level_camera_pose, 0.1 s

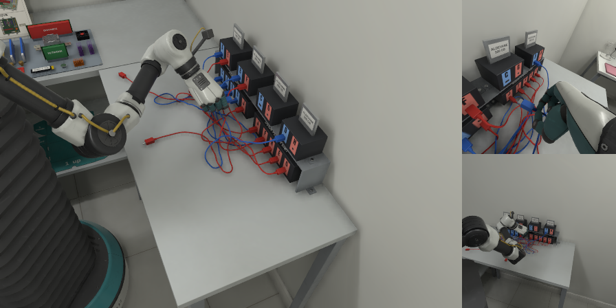R 6 689 802, 30 92 24, 61 1 -79, 0, tips 18 38 106, 19 51 108, 6 45 62, -10 43 56, -22 42 51. Base. Camera 825, 4 75 66, 100 -6 0
R502672450530592524561501421000t500500500i500500500m500500500r500500500l500500500 B500500500

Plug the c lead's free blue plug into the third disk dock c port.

R509671449536592514536500407000t501509495i503490493m500499501
